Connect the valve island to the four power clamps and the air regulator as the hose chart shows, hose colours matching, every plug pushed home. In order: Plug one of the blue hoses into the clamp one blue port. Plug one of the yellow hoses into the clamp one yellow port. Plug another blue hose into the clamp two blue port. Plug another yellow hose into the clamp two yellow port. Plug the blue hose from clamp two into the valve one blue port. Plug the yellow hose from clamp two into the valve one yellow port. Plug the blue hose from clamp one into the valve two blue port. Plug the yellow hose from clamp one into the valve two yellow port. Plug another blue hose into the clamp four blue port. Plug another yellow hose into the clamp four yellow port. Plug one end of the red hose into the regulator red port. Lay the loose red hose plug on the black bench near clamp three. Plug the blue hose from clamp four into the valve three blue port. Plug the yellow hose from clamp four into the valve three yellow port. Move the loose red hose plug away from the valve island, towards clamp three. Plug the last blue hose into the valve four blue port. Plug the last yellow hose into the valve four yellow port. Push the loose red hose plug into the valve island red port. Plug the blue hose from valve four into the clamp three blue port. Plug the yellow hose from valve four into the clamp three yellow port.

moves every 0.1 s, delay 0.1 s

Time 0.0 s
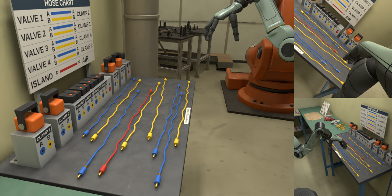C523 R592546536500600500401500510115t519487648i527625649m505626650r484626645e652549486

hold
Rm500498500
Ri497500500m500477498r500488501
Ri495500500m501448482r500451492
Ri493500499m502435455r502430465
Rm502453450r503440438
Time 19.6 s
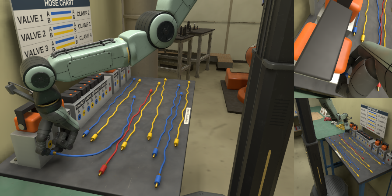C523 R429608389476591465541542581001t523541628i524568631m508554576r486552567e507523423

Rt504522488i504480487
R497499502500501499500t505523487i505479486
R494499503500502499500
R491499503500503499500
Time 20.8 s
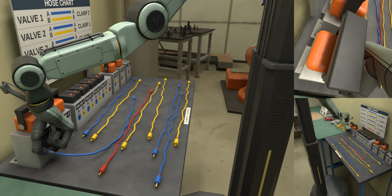C523 R425608390476591466547541578000t517543627i524568631m508554576r486552567e500517422

R497499501
R503500500
R504500500
R503500500
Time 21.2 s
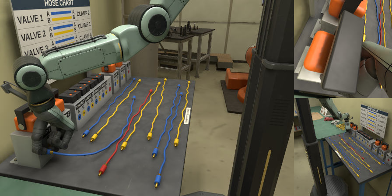C523 R426608390475591466547542578000t518543628i524568630m508554576r486552567e502519423

hold
hold
hold
R500500500500500500500 B500500500
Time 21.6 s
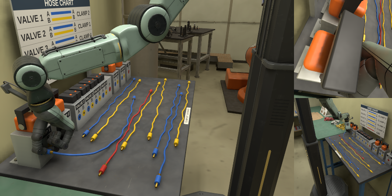C523 R426608390476591466547542578000t518543628i524568630m508554576r486552567e501519422

hold
hold
hold
Rt504513493i503487492
Rt501502499i501497499
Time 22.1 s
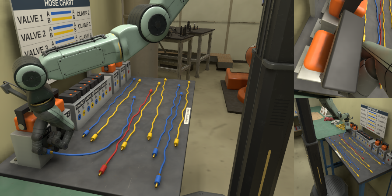C523 R426608390476591466547542578000t518543628i526568630m508554576r486552567e501519422

Rt500499500i499500500
Ri498501500
Rt500499500
Ri500501500
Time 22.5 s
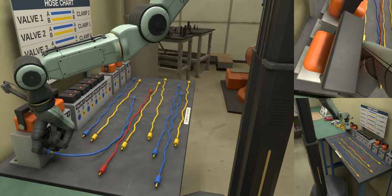C523 R426608390476591466547542578003t518540628i524570631m508554576r486552567e501519422

Rt501496500i500504500
Rt503491501i499510499m500499506r500498505
Rt504491501i498510499m500499507r500497507
Rt503496501i499505500m500500507r500497508
Rt503499500m500500507r500499507
